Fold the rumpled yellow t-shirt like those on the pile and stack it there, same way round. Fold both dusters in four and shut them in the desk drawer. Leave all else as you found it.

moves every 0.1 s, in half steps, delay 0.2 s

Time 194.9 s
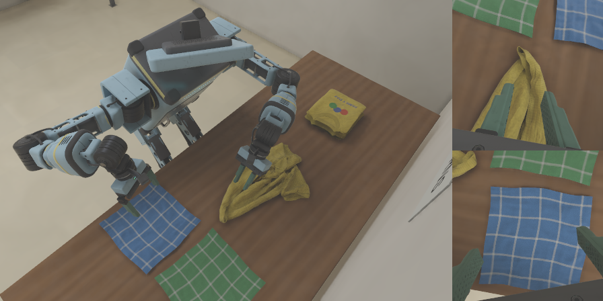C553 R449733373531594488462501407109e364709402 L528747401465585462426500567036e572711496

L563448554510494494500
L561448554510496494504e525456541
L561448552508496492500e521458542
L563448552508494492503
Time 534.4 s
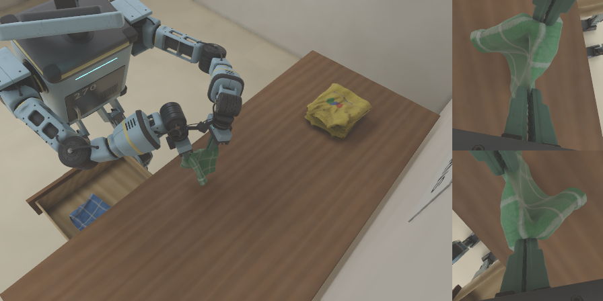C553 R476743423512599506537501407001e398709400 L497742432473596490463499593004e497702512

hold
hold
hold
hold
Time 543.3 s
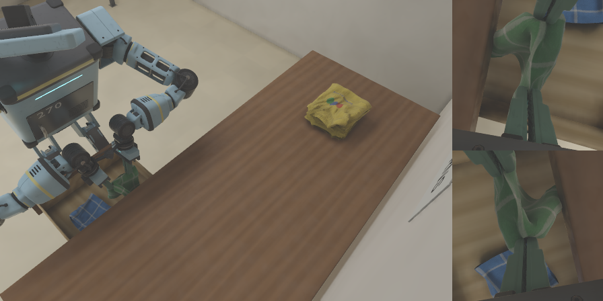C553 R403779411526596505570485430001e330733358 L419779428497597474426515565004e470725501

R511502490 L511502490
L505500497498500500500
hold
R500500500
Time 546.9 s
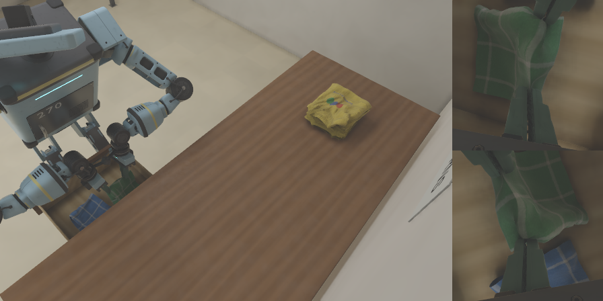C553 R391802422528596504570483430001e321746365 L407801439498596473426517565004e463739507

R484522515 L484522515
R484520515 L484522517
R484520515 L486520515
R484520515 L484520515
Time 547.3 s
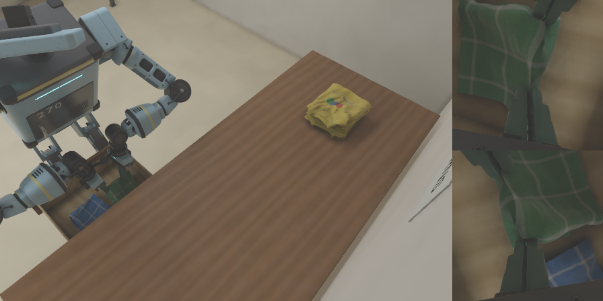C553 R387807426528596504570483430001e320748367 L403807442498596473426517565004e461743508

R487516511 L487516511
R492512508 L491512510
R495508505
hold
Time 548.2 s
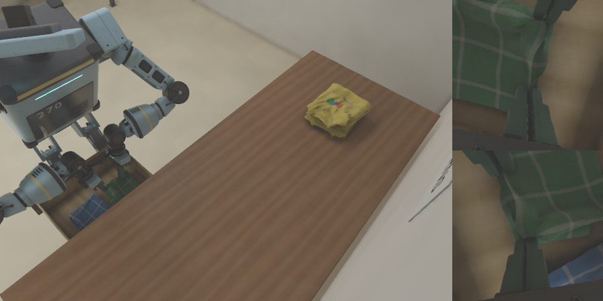C553 R385811427529596503569482430001e318750369 L401810444498596473426517565004e459745510

R518498484492502492500 L519500482
R519500482492502492500 L521500482
R519500482492502492500 L518500484
R519498482490504489500 L519500482
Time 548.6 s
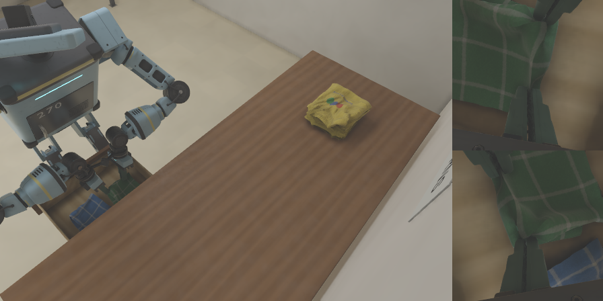C553 R389811424533594499567476430001e318751369 L404810441498596473426517565004e460744509

R518498484489504487500 L517498481e507488487
R516500485489504487500 L516498483
R514500485487504487500 L516500485
R514498485487504487500 L515500487
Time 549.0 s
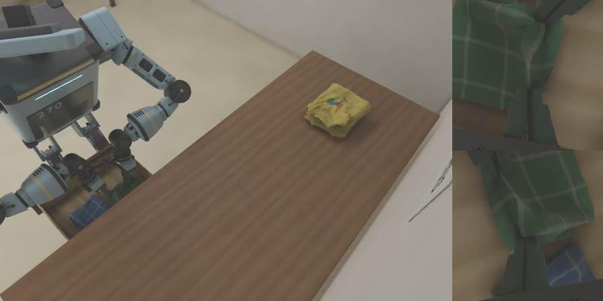C553 R393811421541591490562464430001e318751370 L408810437498596473426517565004e461742507

R513498487489504487500 L513498487
R513496491489504487500e503504505 L513498489
R510496492487504487500 L510498492
R508496492487504487500 L508498494
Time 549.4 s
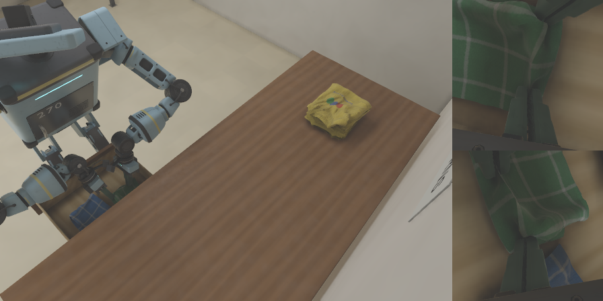C553 R395810418549585481556452433001e318753371 L411810435498596473426517565004e462740506

R506496493489504487500 L506498493
R505496495489504487500 L506498493
R505496495488504489500 L505498495
R505498497490504491500 L505498497
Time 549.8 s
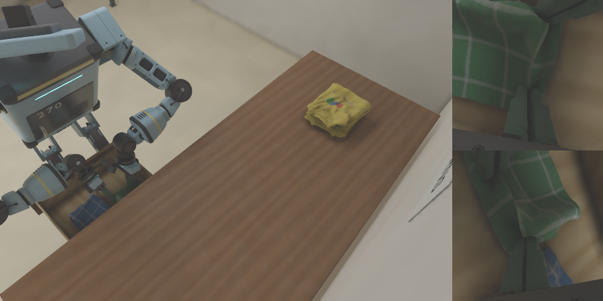C553 R397809416557577472549441436001e317755373 L413809433498596473426517565004e462740505

R503498497494504492500 L505498497
R500498498497502495500
hold
hold
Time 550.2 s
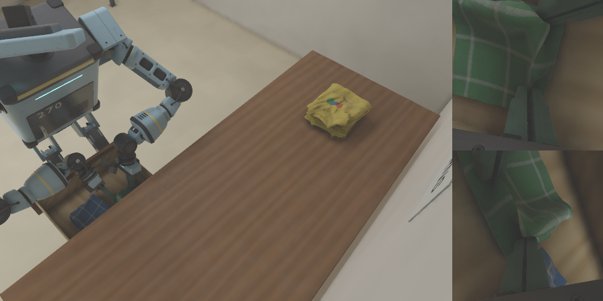C553 R398809416560573466544435438001e317756375 L414809433498596473426517565004e463739505

hold
R500498502 L498498501
R497496503 L495496505
R492494506 L492496506
R489496510 L490496508
R489498510 L489498510
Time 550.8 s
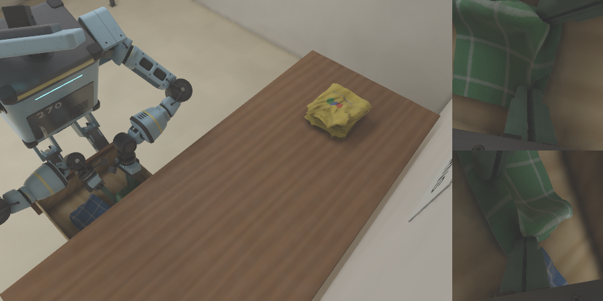C553 R397808416560572466544435438001e316756375 L413808433498596473426517565004e463740506

R491502510 L491500510
R489506510 L491502510
R489508510 L490504508
R492508506e502500500 L492504506
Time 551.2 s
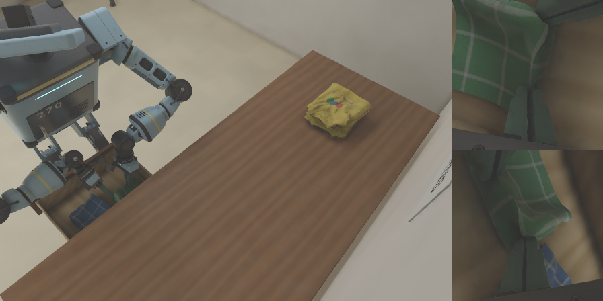C553 R395808418560573466544435438001e315757376 L411808435498596473426517565004e462740507

R495506505 L495504505
L497504503
hold
hold
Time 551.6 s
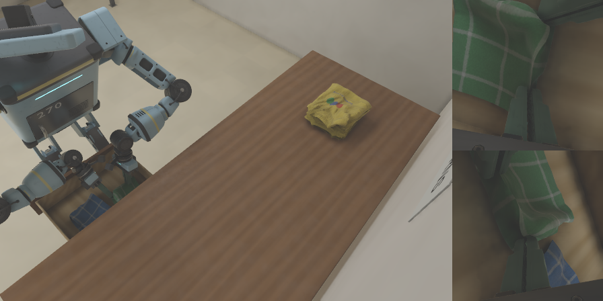C553 R393809420560573466544435438001e315758377 L409809437498596473426517565004e462741507

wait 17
R500500500501498502500
R500500500506498508500
R500500502510496511500 L498500501
R500498502513496513500
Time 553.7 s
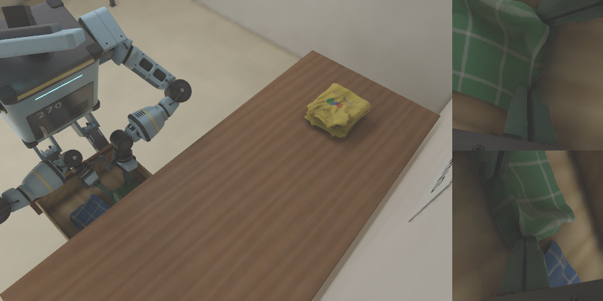C553 R393809420559574468545436438001e315757376 L409809437498596473426517565004e462741507

R498498501515496516500 L498500501
R498498501515496516500 L500502502
R498498501513494513500 L500502502
R500496502513494513500 L500502502
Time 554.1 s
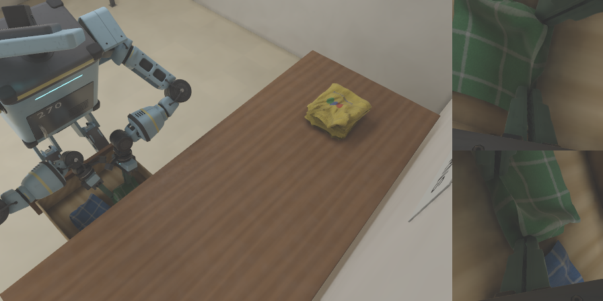C553 R393809420550584478554450433001e316754373 L409809437498596473426517565004e461741507

R500498502515496516500 L498500501
R498498501515496516500 L498500501
R498498501513496515500 L498500501
R498500501512494517500 L498502501
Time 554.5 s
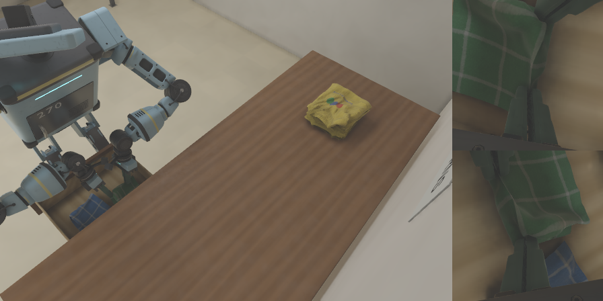C553 R393809420541590489562464430001e318751370 L408809437498596473426517565004e461742507

R497500503512494517500e518484486 L498502501
R497498503512496517500 L497502503
R497498503512496517500
R498498501513496515500 L500500502
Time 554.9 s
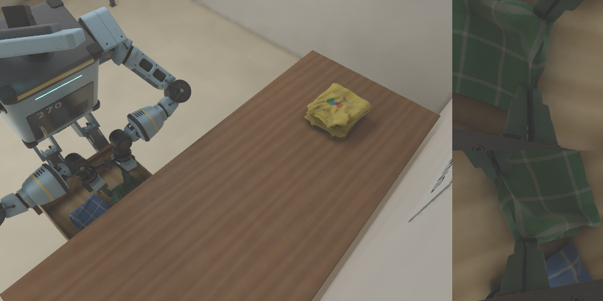C553 R392808421531595498568476430001e321748367 L408810438498596473426517565004e461742507

R500498502511496513500 L498500501
R500500502508498510500
R500500502
hold
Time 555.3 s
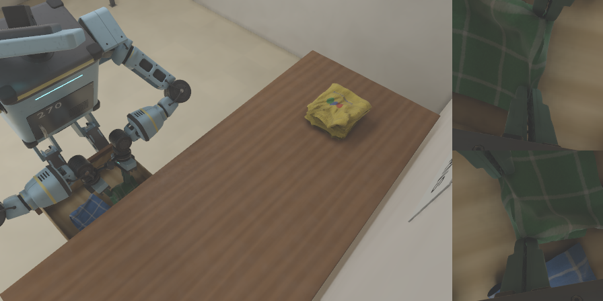C553 R392808421520598507571490431001e324747366 L407810438498596473426517565004e461742508

hold
L500500500
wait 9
R500500500500500500515
hold
hold
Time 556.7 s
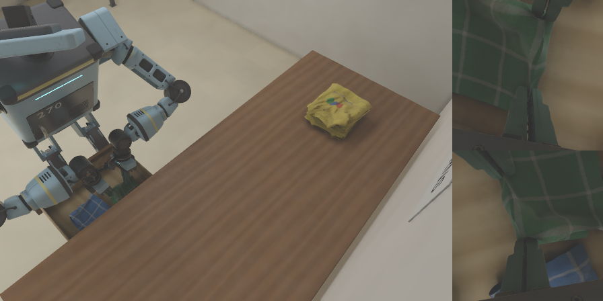C553 R392808422519598508571491430004e324747366 L407810438498596473426517565004e461742508

hold
R500500500500500500518
hold
R500498500500500500520
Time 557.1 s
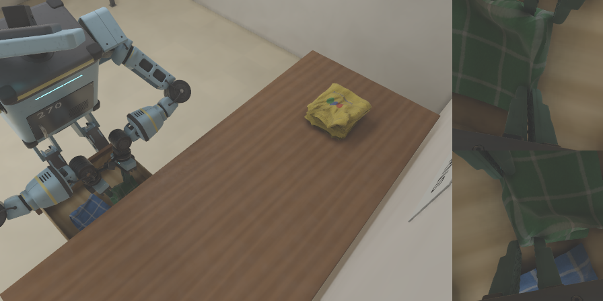C553 R392808422519598508571491430023e324747366 L407810438498596473426517565004e461742508

hold
R500498500
hold
hold
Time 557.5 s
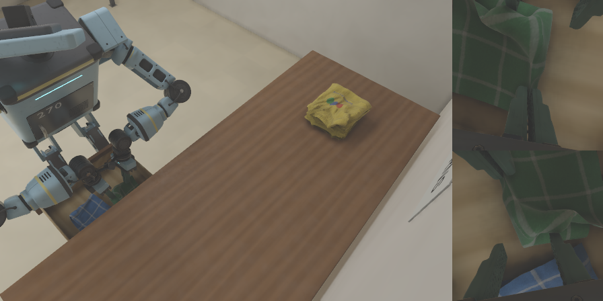C553 R392808422519598508571491430050e324747366 L407810438498596473426517565004e461742508

R502494500503500497500
R504490501508498494494
R503486503510498492500
R503482503513500489494
R505480503515500487500
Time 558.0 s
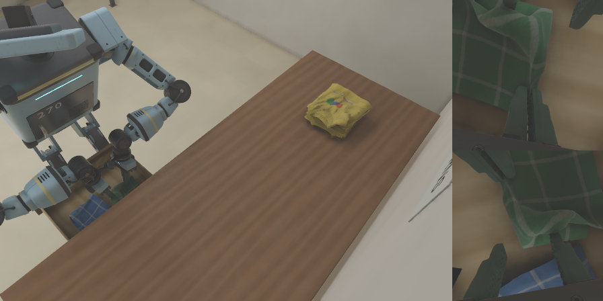C553 R392806422522597512572492431045e321746365 L407810438498596473426517565004e461742508

R505480503515500487500
R505482503513500491500
R503488503508500494500
R501494502505500497500
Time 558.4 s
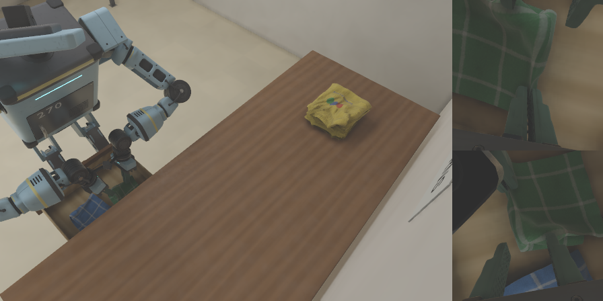C553 R393802423531593522571493430042e316744363 L407810438498596473426517565004e461742508

R500498500502500499497
hold
hold
hold
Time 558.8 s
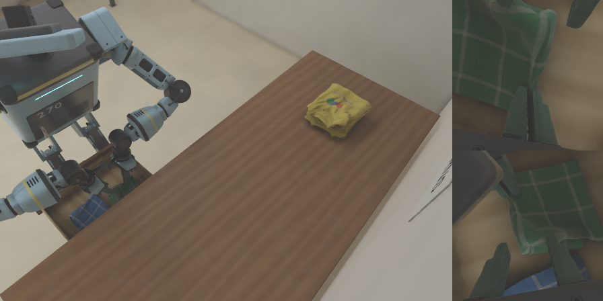C553 R394801423533591525571494429039e314744363 L407810438498596473426517565004e461742508

hold
R499504498497498503504
R498508493494498507510
R497510487491500512500
R497512485488500514500
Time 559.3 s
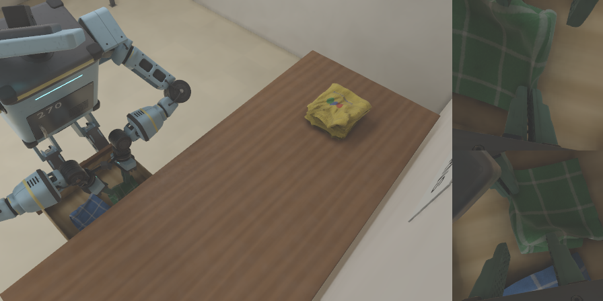C553 R393801422530592523571494430049e316744363 L407810438498596473426517565004e461742508

R498518491491500510500
R500522498
R502524500
R501522502
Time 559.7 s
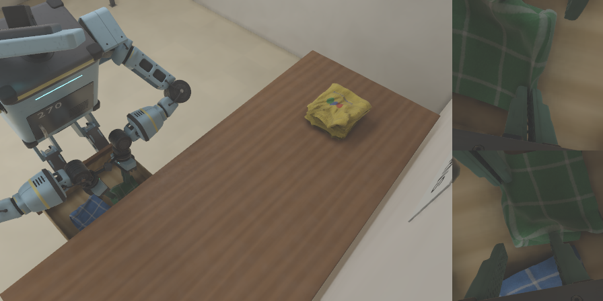C553 R393805420524596517572495430049e319744364 L407810438498596473426517565004e461742508

R501518502
R502514500
R500508500
hold
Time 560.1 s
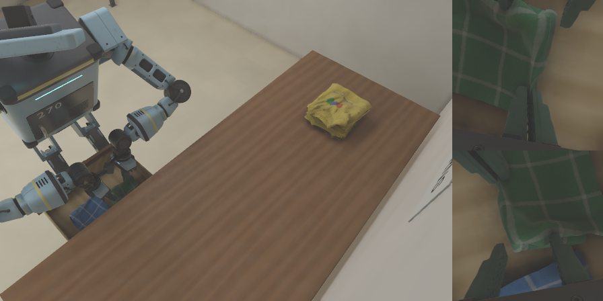C553 R393809420524596518572495431049e319746365 L407810438498596473426517565004e461742508

hold
hold
R500500502500500500493
R497500503500500500485
R495500505
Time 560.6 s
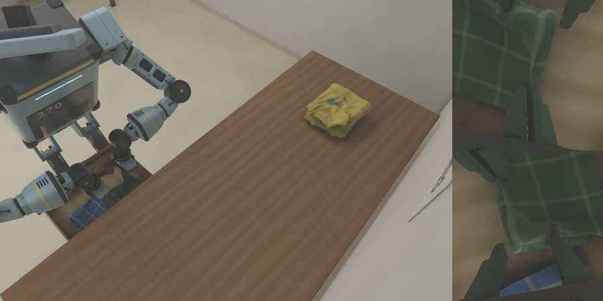C553 R393810421524596518572495431036e319746365 L407810438498596473426517565004e461742508

R495502503500500500492
R497502503
R497500503500500500490
R497500505500500500490
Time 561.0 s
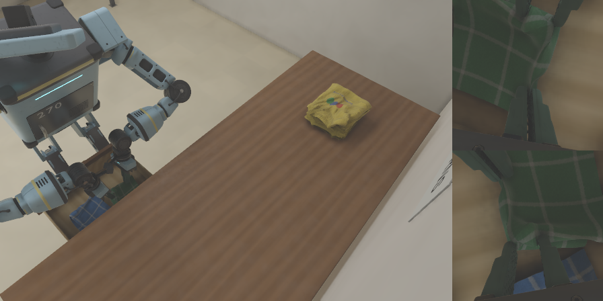C553 R392810421524596518572495430026e319746365 L407810438498596473426517565004e461742508

R495502505500500500492
R495500505500500500492
R495500503500500500495
hold
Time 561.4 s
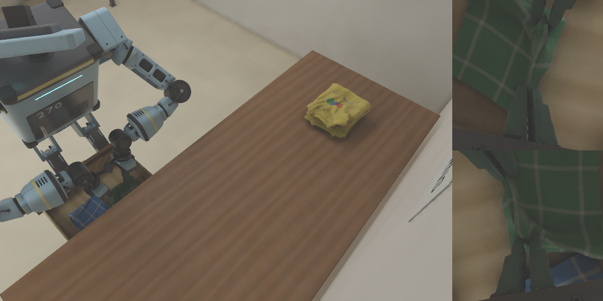C553 R391810422524596518572495431007e318747365 L407810438498596473426517565004e461742508

R498502501
hold
hold
hold
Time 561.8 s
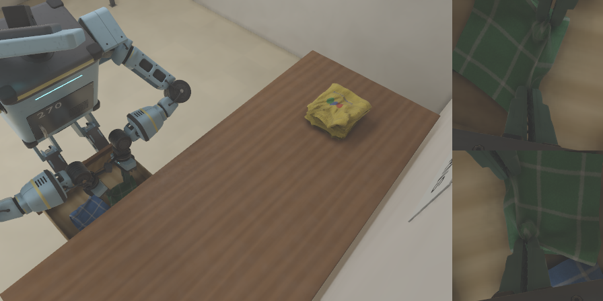C553 R391810423524596518572495431003e318747366 L407810438498596473426517565004e461742508

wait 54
R500500502 L497500503
R499498504499502498500e502498499 L494500509502500500500
R497498505495502495500 L491500512
R495498505495502495500 L488500514501500502500
R494500507495502495500 L488500516501500502500
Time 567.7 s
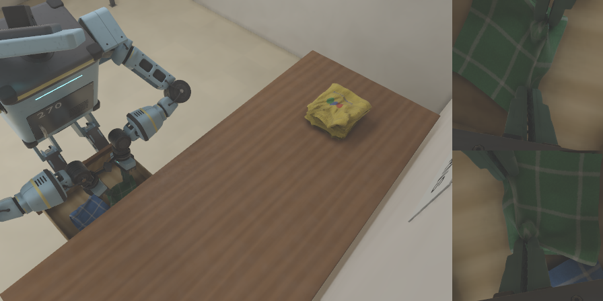C553 R391810423526595516571492430003e318747365 L406810440498596474426516565004e461743508

R494500507495502495500 L487500518501500502500
R494500509495502497500 L488500516503500503500
R491500510497502497500 L488500516503500503500
R489502512 L488500516503502503500e502496500
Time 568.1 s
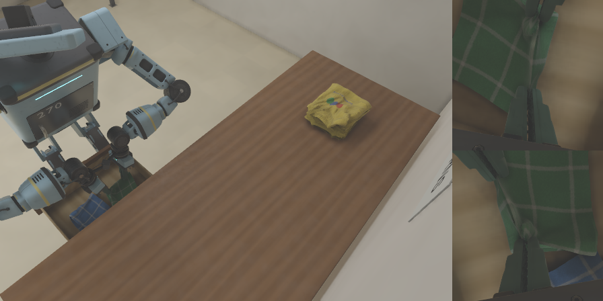C553 R389810425529595512570488430003e317749367 L404810443496597475426514565004e460744510

R487504513 L488502516505502503500
R488504514 L487502513505500505500
R488504514 L488500516503500505500
R489502512 L491498512503502503500
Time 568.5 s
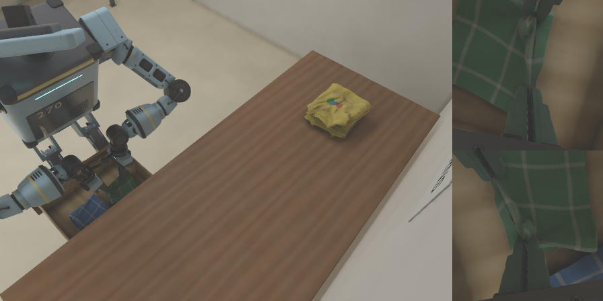C553 R387810428530595512569487429003e315750368 L401810446493597478426509566004e460743510

R492502508 L494500509
L497502503
hold
R500500500
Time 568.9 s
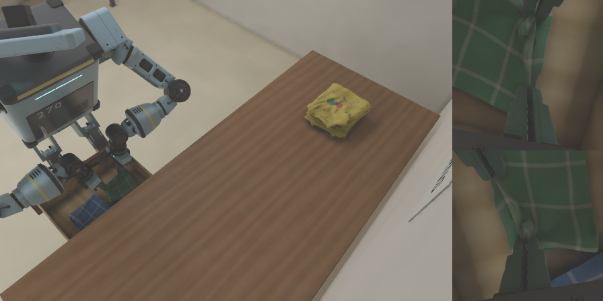C553 R385811430530595512569487429003e315751369 L399810448491598480426507567004e460744510

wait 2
R500506500503498505500
R500510500506496508510 L500500500500500502510
R500506502505498505506 L500500502500500502505
R495504503501500502508 L500498502500500500507
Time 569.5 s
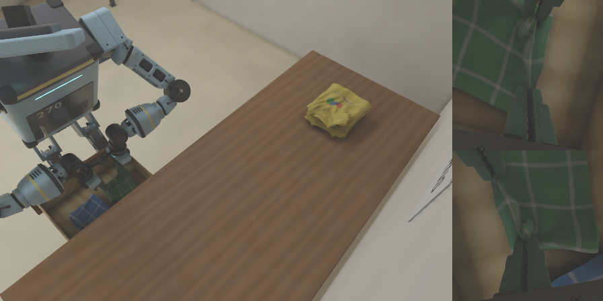C553 R385812430527595514571490430008e315751369 L399810448491597480426507567009e460744511

R495502505
R492500506500500500515 L498500500500500500508
R492500506 L498500501
R492502508500500500510
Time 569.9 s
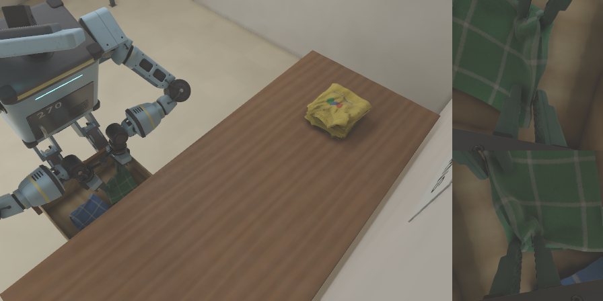C553 R384812431526595515571492430023e315751369 L399810449491597480426507567018e460744511

R492502508 L498500501
R492500508 L498500501
R495500505
hold
